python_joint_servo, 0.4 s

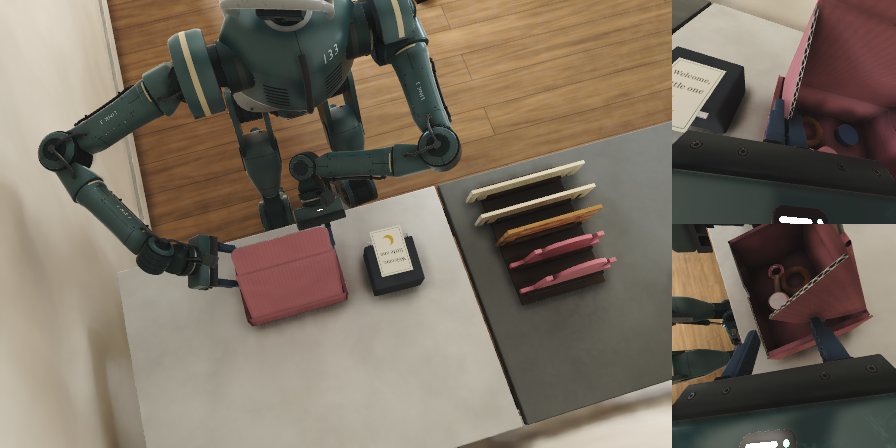R joints 40 77 -46 110 -65 60 -57, 419 -260 120, 16 68 -72, 97 -25 -1, 66. L joints 83 3 -110 112 -163 101 115, 452 -52 116, 90 -2 -44, -1 -100 2, 2. Torso joints 364. Base. Camera 787 -150 1381, -30 10 -95, 32 95 0
right.servo_j([0.696, 1.352, -0.810, 1.921, -1.132, 1.052, -0.997])
right.gripper.move(0.066)
left.servo_j([1.449, 0.047, -1.915, 1.954, -2.841, 1.768, 2.016])
left.gripper.move(0.002)
torso.move(0.364)
base.move(0.000, 0.000, 0.000)

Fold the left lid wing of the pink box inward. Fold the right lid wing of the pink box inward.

right.servo_j([0.680, 1.354, -0.813, 1.900, -1.109, 1.068, -1.062])
left.servo_j([1.570, -0.031, -2.131, 1.970, -2.857, 1.746, 2.200])
left.gripper.move(0.000)
torso.move(0.361)
